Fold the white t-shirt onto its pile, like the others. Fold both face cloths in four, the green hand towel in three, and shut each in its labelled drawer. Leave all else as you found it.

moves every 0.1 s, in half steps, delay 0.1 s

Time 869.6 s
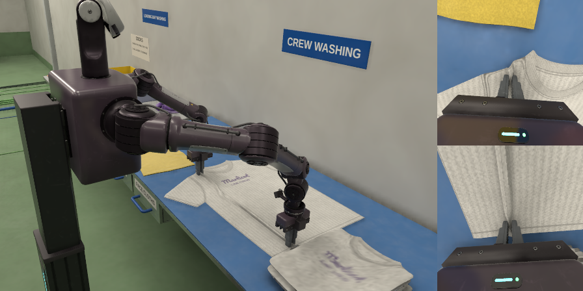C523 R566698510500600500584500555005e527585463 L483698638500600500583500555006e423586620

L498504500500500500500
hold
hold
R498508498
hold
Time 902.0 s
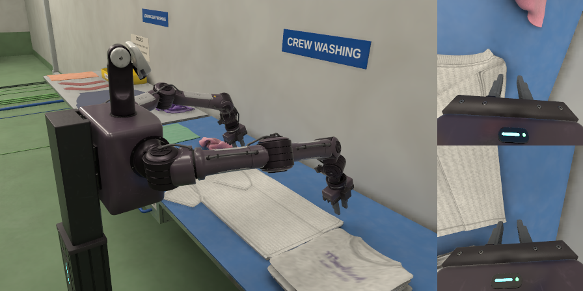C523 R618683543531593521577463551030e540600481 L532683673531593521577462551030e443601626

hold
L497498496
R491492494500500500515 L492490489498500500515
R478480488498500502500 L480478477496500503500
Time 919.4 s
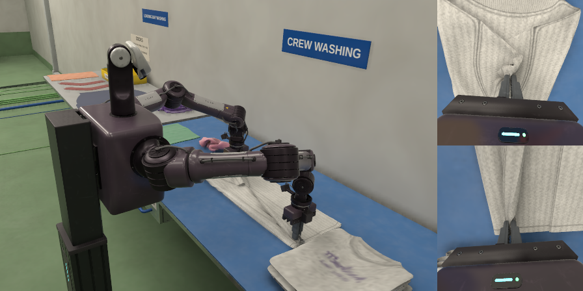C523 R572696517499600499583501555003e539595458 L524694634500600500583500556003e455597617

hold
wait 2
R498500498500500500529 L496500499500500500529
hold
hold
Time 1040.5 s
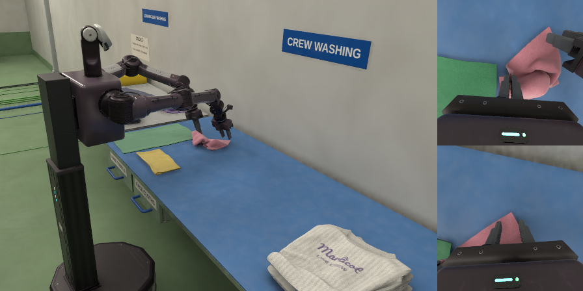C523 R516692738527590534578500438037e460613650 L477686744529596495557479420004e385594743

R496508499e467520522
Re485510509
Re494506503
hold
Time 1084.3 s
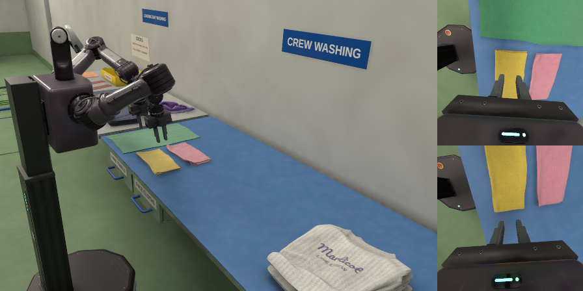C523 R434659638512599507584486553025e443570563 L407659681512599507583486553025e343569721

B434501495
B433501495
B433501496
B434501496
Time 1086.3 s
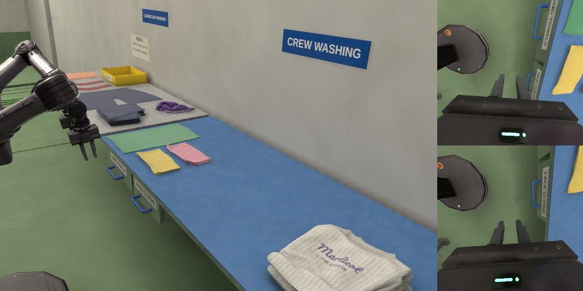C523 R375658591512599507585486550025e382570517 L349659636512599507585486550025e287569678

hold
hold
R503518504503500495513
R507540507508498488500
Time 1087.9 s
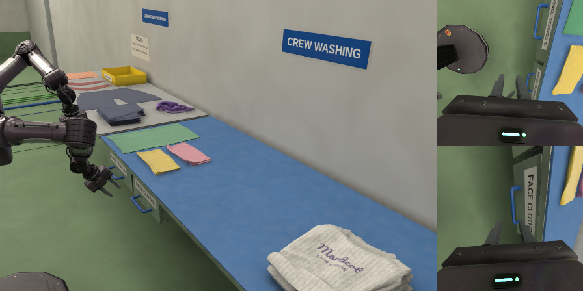C523 R393706606552577537564436542038e392605526 L349659636512599507585486550025e287569678

R542562531516500477500e496556521
R542558531515500479500e494550536
R535542526513500483500e494540534
R524526520510498486500e493534530
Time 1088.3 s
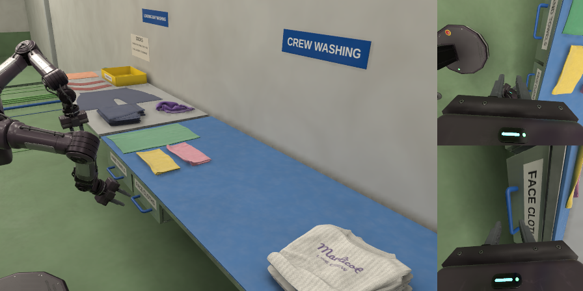C523 R404721613565562544552422533038e391621531 L349659636512599507585486550025e287569678

R510512510
hold
R498498500502500500500
hold
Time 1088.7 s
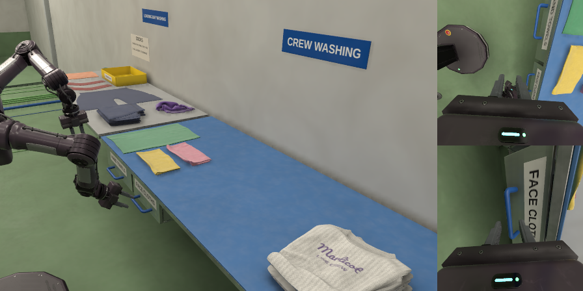C523 R405723614567559546550419532038e391623533 L349659636512599507585486550025e287569678

hold
R507504505
R514510510e495520497
R519516515e493530493
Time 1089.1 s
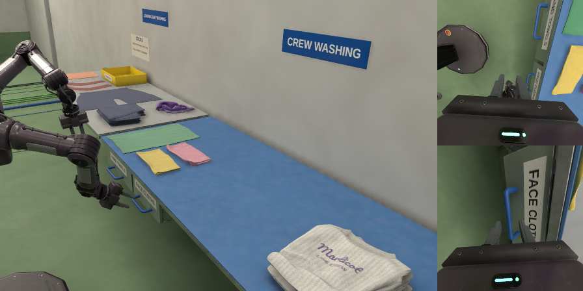C523 R407724615567559546549419532038e391623533 L349659636512599507585486550025e287569678

R525522518e490538500
R528524519e489538504
R525522518e491526508
R521518515e493520516
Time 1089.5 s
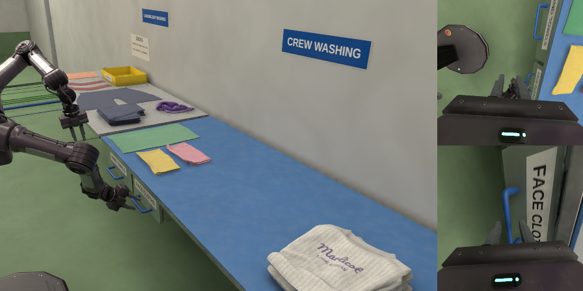C523 R413729619567559546550419532038e389630533 L349659636512599507585486550025e287569678

R514510510e496510511
R505504505e497508507
hold
hold
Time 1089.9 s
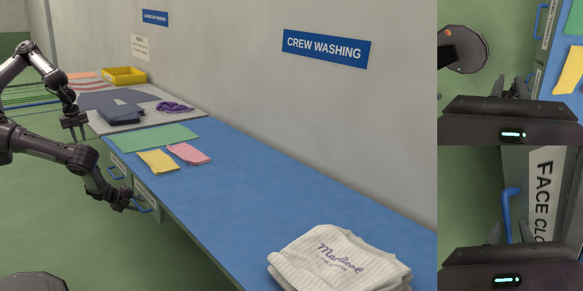C523 R415731621567559546550419532038e388633535 L349659636512599507585486550025e287569678

hold
hold
R498498498500500500462
hold
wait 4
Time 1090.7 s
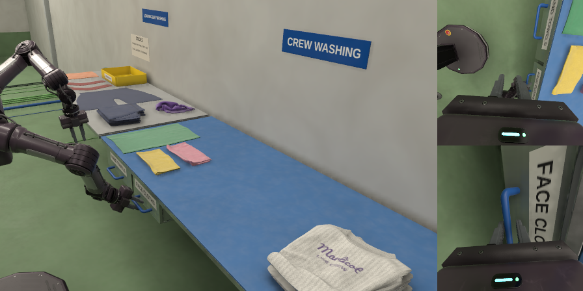C523 R415732621566559546550420532014e388633535 L349659636512599507585486550025e287569678

hold
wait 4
R498492498
R493492497
R489492494
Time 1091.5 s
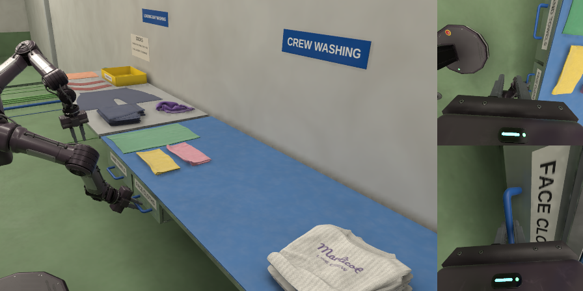C523 R415732621566559546550420533014e388633534 L349659636512599507585486550025e287569678

R486492492
R484492491
R482492489
R482492489
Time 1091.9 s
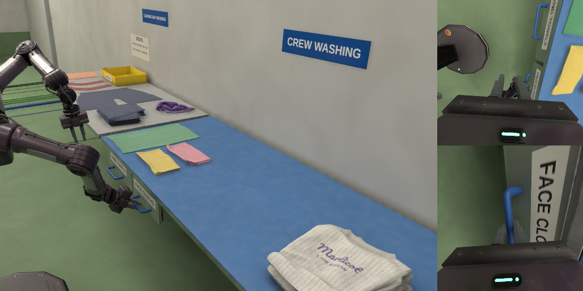C523 R413732620566559546550419533014e388633534 L349659636512599507585486550025e287569678

R484492491
R486492492
R486492492
R486492492
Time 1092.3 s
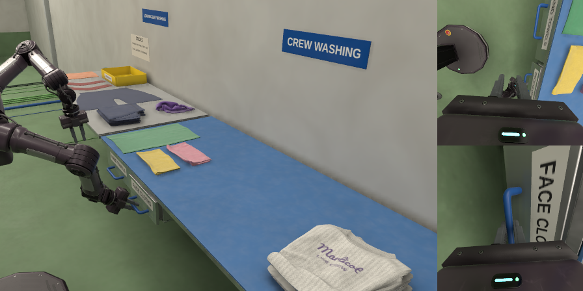C523 R411732618566559546549419533014e388633533 L349659636512599507585486550025e287569678

R486494492
R488494492
R486494492
R488494492
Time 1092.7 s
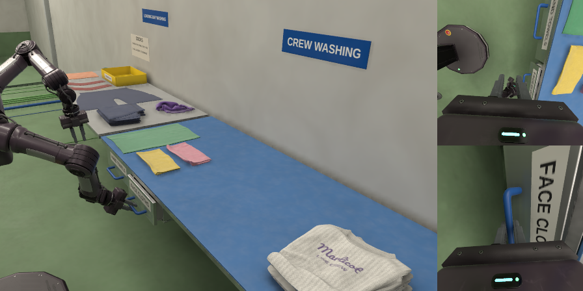C523 R409732617566559546549419533014e388632533 L349659636512599507585486550025e287569678

R489494494
hold
R493494497
hold
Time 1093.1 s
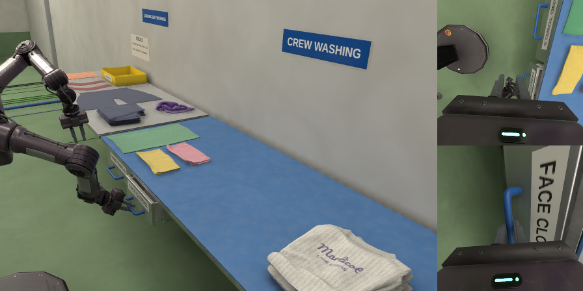C523 R407732616566559546549419533014e388632533 L349659636512599507585486550025e287569678

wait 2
R493494495
R489494494
R486494492
R486494492
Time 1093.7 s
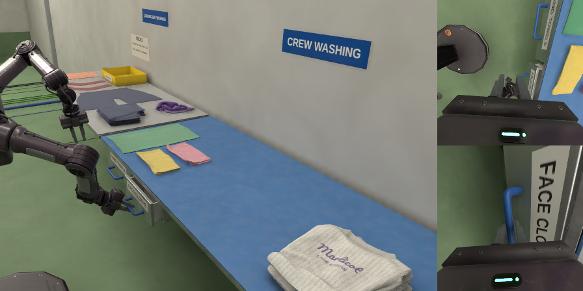C523 R406732615566559546549419532014e388632533 L349659636512599507585486550025e287569678

R486494492
R486494492
R486494492
R486494492
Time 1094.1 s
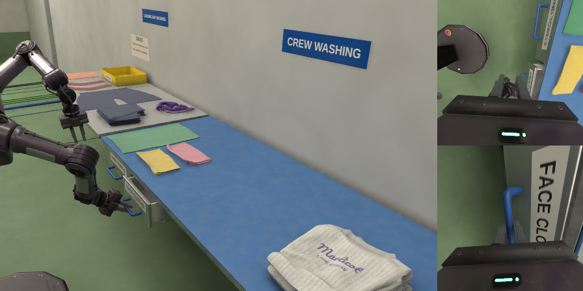C523 R404732614566559546549419532014e388632532 L349659636512599507585486550025e287569678

R486494492
R486494492
R486494492500500500500
R486494492
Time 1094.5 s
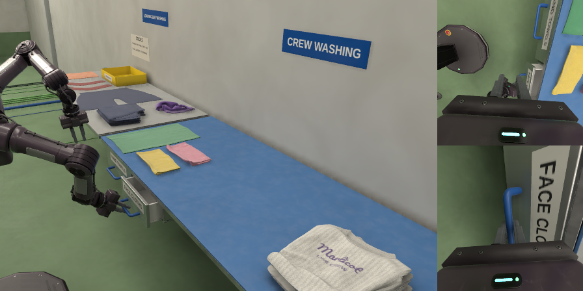C523 R402732612566559546549419533014e388632532 L349659636512599507585486550025e287569678

R486494492
R486494492
R486494492
R486494492
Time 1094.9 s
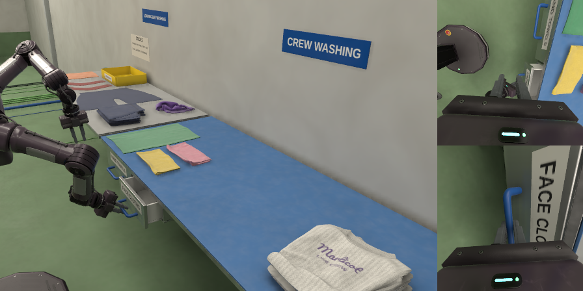C523 R400732611566559546549419533014e388632532 L349659636512599507585486550025e287569678

R486494492
R486494490
R486494490
R486494492
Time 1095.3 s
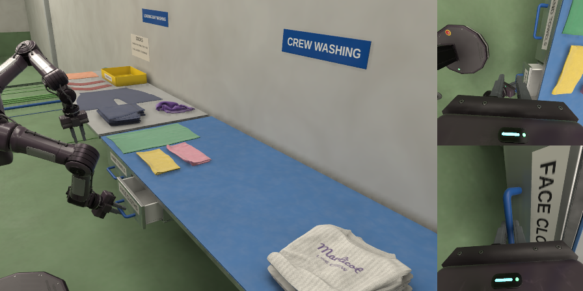C523 R398732609566559546549419533014e388632533 L349659636512599507585486550025e287569678

R486494492
R486494492
R486494492
R486494492
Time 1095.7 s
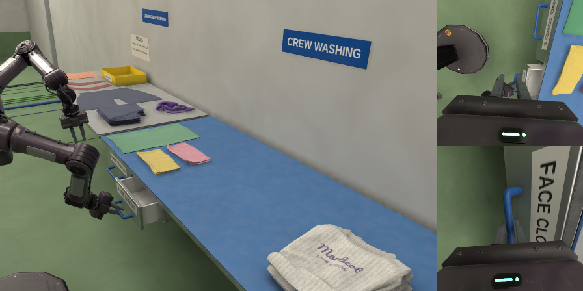C523 R396732608566559546549419533014e388632533 L349659636512599507585486550025e287569678

R486494492
R486494492
R486494492
R486494492
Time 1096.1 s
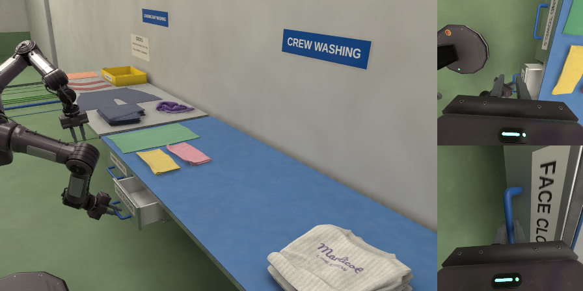C523 R394732607566559546549419533014e388632534 L349659636512599507585486550025e287569678

R486494492
R486494490
R486494490
R486494492
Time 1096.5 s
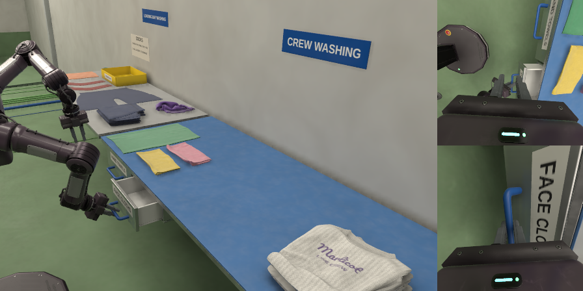C523 R391732605566559546549419533014e388631535 L349659636512599507585486550025e287569678

R486494492
R486494492
R486494492
R486496492
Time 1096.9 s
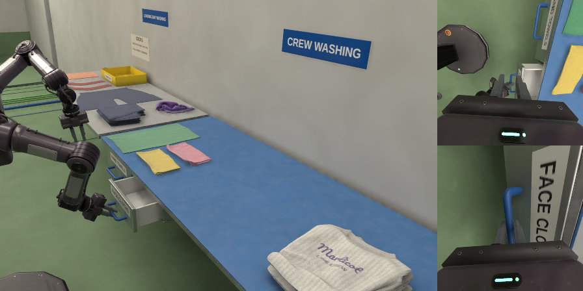C523 R390732604566559546549419533014e388631536 L349659636512599507585486550025e287569678

R486496490
R484496491
R486496490
R486496490
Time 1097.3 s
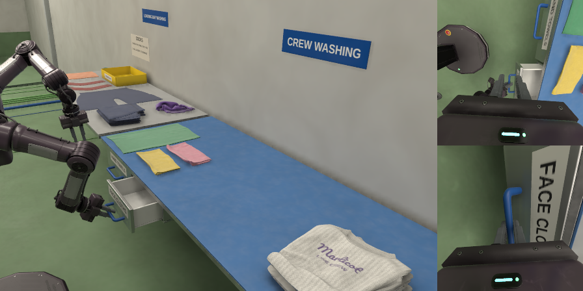C523 R387732603566559546549419533014e388632537 L349659636512599507585486550025e287569678

R486496492
R486496492
R486496492
R486496490
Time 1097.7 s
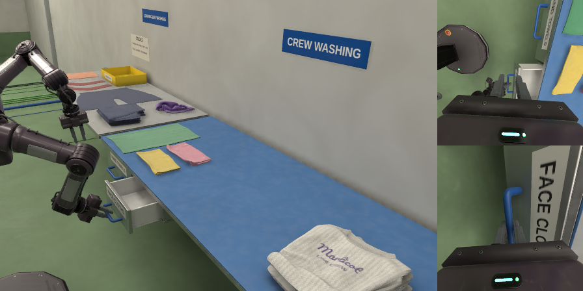C523 R386732601566559546549419533014e387633536 L349659636512599507585486550025e287569678

R486496490500502500500
R486496492
R486496492
R486496492
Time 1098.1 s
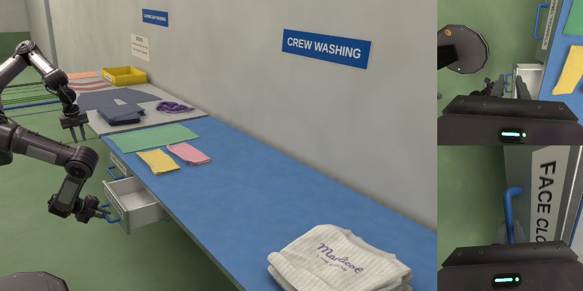C523 R383732600566559546549419533014e387636535 L349659636512599507585486550025e287569678

R486496492
R486496492
R486496490
R486496490
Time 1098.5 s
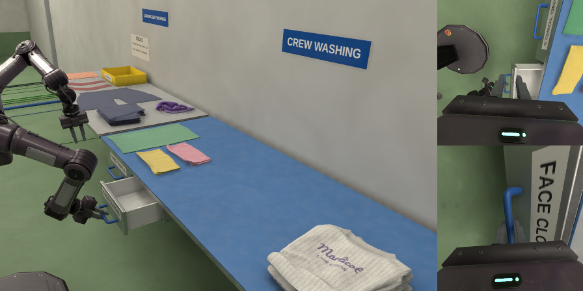C523 R381732599566559546549419533014e386638535 L349659636512599507585486550025e287569678

R486496492
R486496492
R486496492
R486496492
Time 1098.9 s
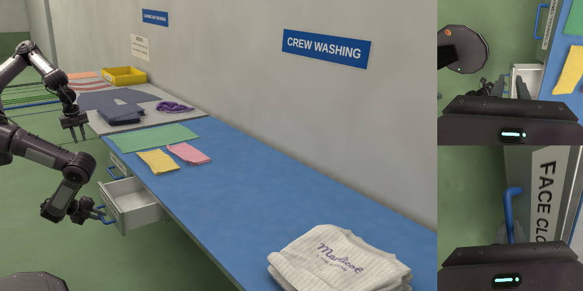C523 R379732597566559546549419533014e384640534 L349659636512599507585486550025e287569678

R486496492
R486496492
R486496492
R486496490
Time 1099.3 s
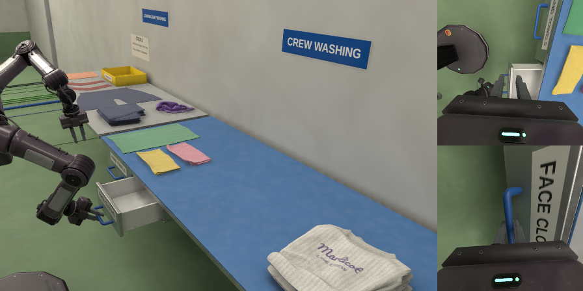C523 R377732596567559546549419533014e383643534 L349659636512599507585486550025e287569678

R486496490
R486496492
R486496492
R486496492
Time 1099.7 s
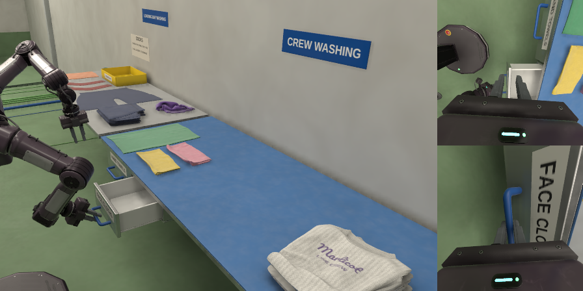C523 R375732595567559546549419533014e382645533 L349659636512599507585486550025e287569678

R486496492
R486496492
R486496490
R486496492
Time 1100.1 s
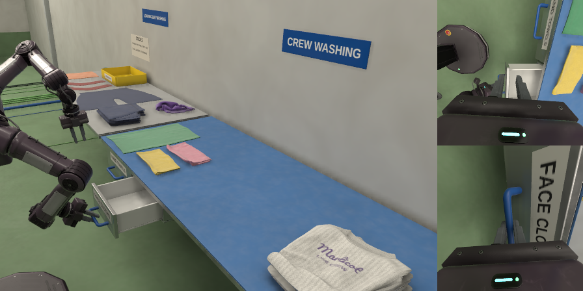C523 R373732593567559546549419533014e381647533 L349659636512599507585486550025e287569678

R486496492
R486498492
R488498492
R493498495500500502500
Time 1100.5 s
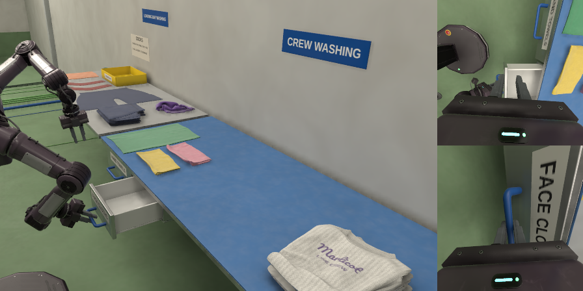C523 R371732592567559546549419533014e379649533 L349659636512599507585486550025e287569678

R495498497
hold
hold
hold
hold
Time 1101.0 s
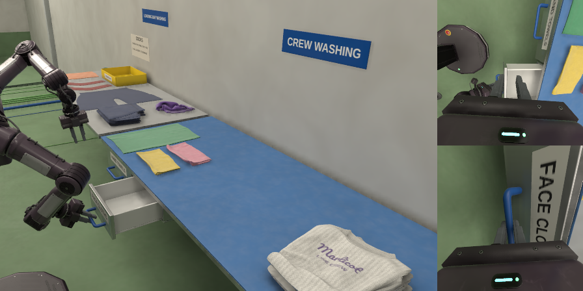C523 R371732592566559546549419533014e379650531 L349659636512599507585486550025e287569678

hold
hold
hold
R495498497500500500531
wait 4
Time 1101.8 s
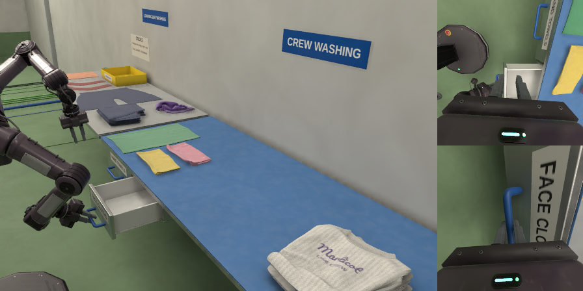C523 R371732591566559546549420533025e379650531 L349659636512599507585486550025e287569678

hold
hold
hold
hold
hold
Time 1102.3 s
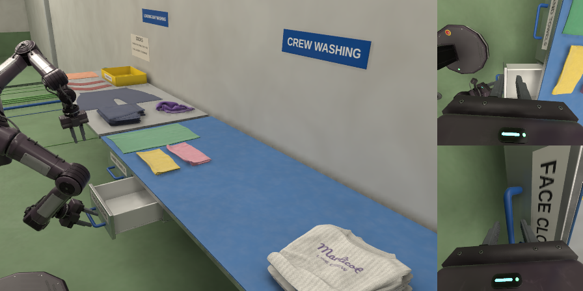C523 R370732591566559546550420533045e379650531 L349659636512599507585486550025e287569678

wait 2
R495496497498500502500 L496498501
R491492494493502507500e512484474 L494498503500498500500e497492496
R486486490488502514500e515472447 L493498505500494500500e493486493
R484482489487502521500e515464414 L491498508500492500500e493488495
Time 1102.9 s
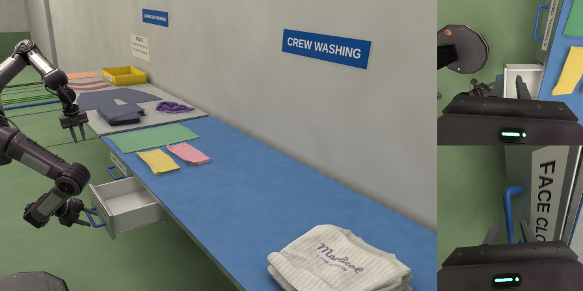C523 R369731591564564543553423535045e380648529 L349659637512599507585486551025e286568678

R484480491486500525500e506464393 L492500510500494500500e494492499
R486480492486500523500e491472390 L490500510
R488480492487500521500e476484397 L490498510
R489482494489500518500 L492498510
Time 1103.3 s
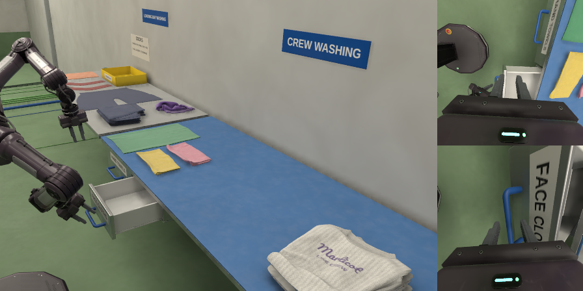C523 R367726589551579534567439543045e379641504 L347659639512599507583486554025e283566678

R491484494491498516500 L492500510
R492486491490498514500 L492500510
R493486493490498514500e458530467 L492498510
R495484495490500514500e457544485 L490498510
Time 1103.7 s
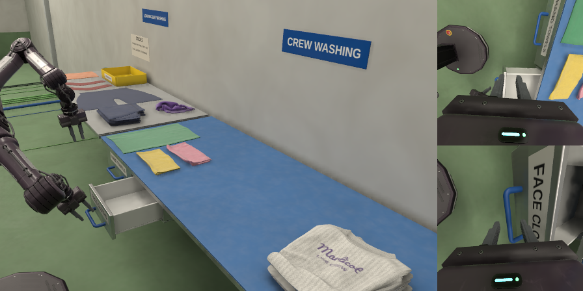C523 R365723588542586529572449547045e372643494 L346659641512599507583486554025e282566679

R496482499492502514500 L490498510
R497482496492502512500 L490500510
R497486494492502512500e464556529 L490500510
R496488499496504511500e501528540 L491498508
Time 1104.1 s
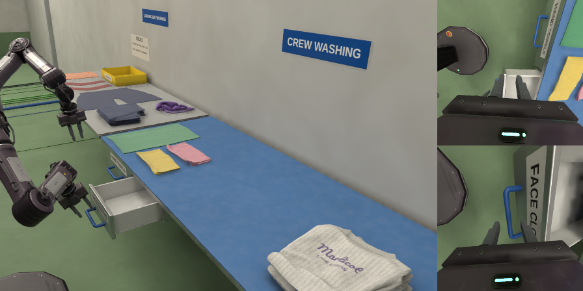C523 R365719587534591523577459549045e362654492 L344659643512599507583486554025e280567680

R498488502497504507500e526506546 L493498507
R502486500495502505500e537494548 L493500507
R494480513497500507500e558468553 L493500507
R489480520499498508500e579434557 L493498507
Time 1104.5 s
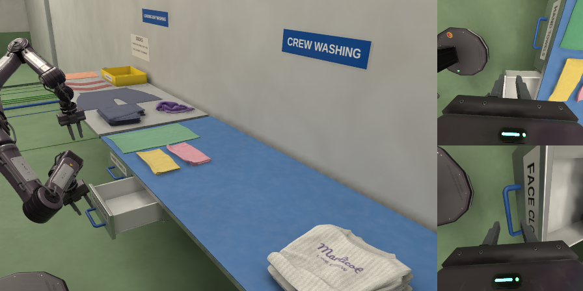C523 R365716587529594520580465548045e366656500 L343659645512599507583486554025e278567681

R496486503495502507500e584412552 L493498507
R511486480491508508500e570402540 L492500510
R515468479488512514500e553412533 L485498517
R508450490486512523500e536428532 L478498524
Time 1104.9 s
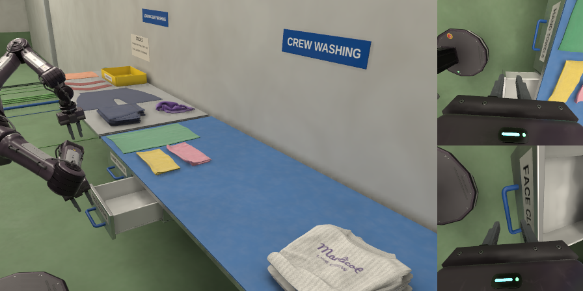C523 R366713586524596516584472546045e383638510 L342659648512599507583486554025e276567682

R504446499486510525500e530430529 L478498526
R505450503488512522500e523434526 L482498524
R507456503493520516500e516444520 L483500519
R511460504497528507500e512454510 L486500515
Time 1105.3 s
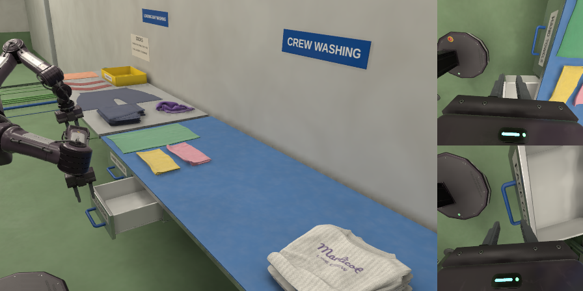C523 R368701586508600505593491536045e390620517 L337659654512599507583486554025e268569685

R513462504500530502500e507462507 L486498513
R513462506500530502500e506460509 L486498515
R514464508501530504500e504462509 L488498514
R516466509500530502500e504462509 L488498514
